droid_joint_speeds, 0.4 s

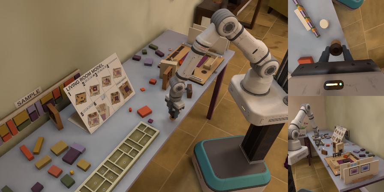R joints -3 43 113 0 24 -24, 542 29 44, 0 0 -100, -46 89 0, 39. Torso joints 572. Base. Camera 887 983 1102, -13 -72 -68, -99 16 1

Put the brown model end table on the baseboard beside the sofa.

[0.38, -0.36, 0.44, 0.02, -0.07, 0.02, 0.68, 0.000, 0.000, 0.000, 0.000]
